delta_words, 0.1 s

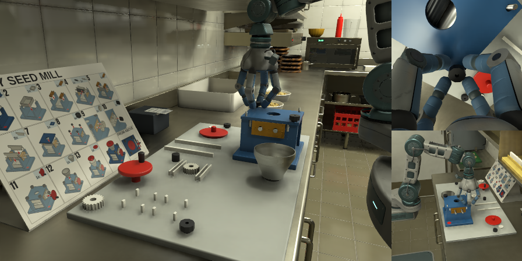R 186 197 928, 0 100 0, -84 0 54, 32, tips 0 -26 157, 26 0 157, 0 26 158, -26 0 157. Base. Camera 1199, 0 30 95, 100 -1 0

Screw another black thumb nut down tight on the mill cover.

R right 1 away 1 ccw 30 close 1t500500500i500500500m500500500r501500500 B500500500
